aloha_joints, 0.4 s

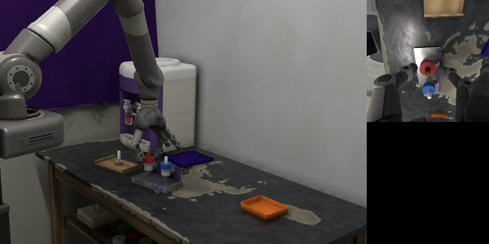R joints 14 43 17 109 -32 36 14, 573 0 102, 0 0 -100, 100 -7 0, 50, tips 0 -38 176, 30 124 157, 0 35 178, -30 125 157. Torso joints 831. Base. Camera -641 -1147 635, 75 61 -24, 64 -77 2
[0.249, 0.745, 0.303, 1.910, -0.563, 0.631, 0.238, 0.33, 0.000, -0.038, 0.176, 0.030, 0.124, 0.157, 0.000, 0.035, 0.178, -0.030, 0.125, 0.157, 0.831, 0.000, 0.000, 0.000]

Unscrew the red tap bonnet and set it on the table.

[0.124, 0.726, 0.150, 1.909, -0.354, 0.604, 0.752, 0.33, 0.000, -0.038, 0.176, 0.030, 0.125, 0.157, 0.000, 0.036, 0.178, -0.030, 0.125, 0.156, 0.831, 0.000, 0.000, 0.000]
